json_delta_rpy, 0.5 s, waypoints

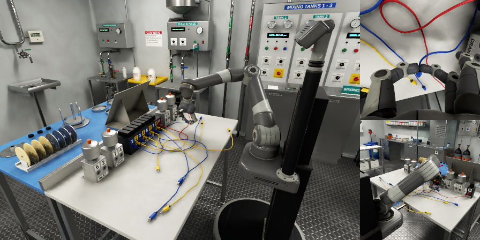R 568 -91 63, 9 -21 -97, 96 -26 14, 0, tips 0 -14 158, 30 95 176, 0 9 160, -30 95 176. Base. Camera 48 1048 668, 41 -81 -42, -90 -45 -2

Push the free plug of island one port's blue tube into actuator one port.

{"arm": {"position": {"x": 12.9, "y": 1.7, "z": -2.8}, "rotation": {"roll": 0.4, "pitch": -3.4, "yaw": 18.6}, "thumb": {"thumb_x": 0.0, "thumb_y": 4.8, "thumb_z": -2.7}, "middle": {"middle_x": 0.0, "middle_y": -7.6, "middle_z": -4.7}, "ring": {"ring_x": 0.0, "ring_y": 0.6, "ring_z": 0.2}}, "base": {"forward": 0.2, "left": 0.0, "turn_left": 0.0}}
